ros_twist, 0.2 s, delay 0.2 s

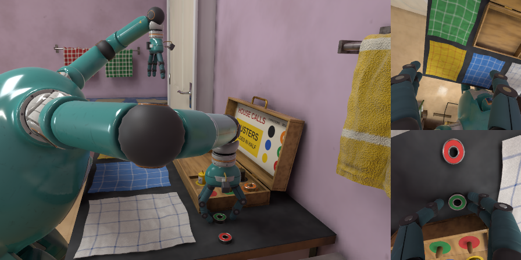R 431 -366 17, 0 1 -100, -91 41 0, 45, tips 0 -32 146, 12 30 147, -12 30 147. L 468 241 347, 0 0 -100, 0 -100 0, 126, tips 0 75 145, 12 -74 147, -12 -74 147. Base. Camera 80 -899 413, 44 86 -25, 89 -45 2

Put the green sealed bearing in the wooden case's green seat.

right_twist: {linear: {x: 0.000, y: 0.000, z: 0.000}, angular: {x: 0.00, y: 0.00, z: 0.00}}
right_gripper: {position: 0.035}
right_thumb: {thumb_x: 0.000, thumb_y: 0.013, thumb_z: 0.000}
right_index: {index_x: 0.000, index_y: -0.013, index_z: -0.001}
right_middle: {middle_x: 0.000, middle_y: -0.015, middle_z: 0.000}
left_twist: {linear: {x: 0.000, y: 0.000, z: 0.000}, angular: {x: 0.00, y: 0.00, z: 0.00}}
left_gripper: {position: 0.126}
left_thumb: {thumb_x: 0.000, thumb_y: 0.000, thumb_z: 0.000}
left_index: {index_x: 0.000, index_y: 0.000, index_z: 0.000}
left_middle: {middle_x: 0.000, middle_y: 0.000, middle_z: 0.000}
cmd_vel: {linear: {x: 0.000, y: 0.000}, angular: {z: 0.00}}
